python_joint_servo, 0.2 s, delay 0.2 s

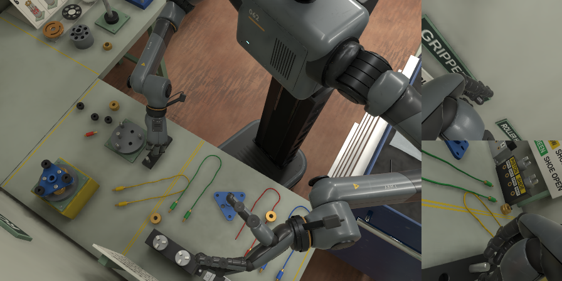R joints 3 45 -28 108 -135 46 145, 466 -130 922, 28 -16 -95, 49 87 0, 22, tips 17 28 124, 25 66 124, 6 66 125, -13 40 66. L joints -29 77 30 136 75 -9 114, 530 282 1392, 42 -90 14, -90 -38 20, 96, tips 17 13 122, 29 -106 123, 6 -107 125, -18 -107 121. Torso joints 816. Camera 598 357 2023, -24 -32 -92, -78 62 -1
right.servo_j([0.059, 0.792, -0.486, 1.883, -2.362, 0.807, 2.528])
right.gripper.move(0.022)
right.move_thumb(0.017, 0.028, 0.124)
right.move_index(0.025, 0.066, 0.124)
right.move_middle(0.006, 0.066, 0.125)
right.move_ring(-0.013, 0.040, 0.066)
left.servo_j([-0.500, 1.337, 0.519, 2.366, 1.307, -0.161, 1.984])
left.gripper.move(0.096)
left.move_thumb(0.017, 0.013, 0.122)
left.move_index(0.029, -0.106, 0.123)
left.move_middle(0.006, -0.107, 0.125)
left.move_ring(-0.018, -0.107, 0.121)
torso.move(0.816)

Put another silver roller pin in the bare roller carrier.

right.servo_j([0.054, 0.779, -0.498, 1.853, -2.367, 0.780, 2.511])
right.gripper.move(0.007)
right.move_thumb(0.017, 0.035, 0.124)
right.move_index(0.025, 0.059, 0.124)
right.move_middle(0.006, 0.057, 0.125)
left.servo_j([-0.499, 1.337, 0.518, 2.366, 1.307, -0.161, 1.984])
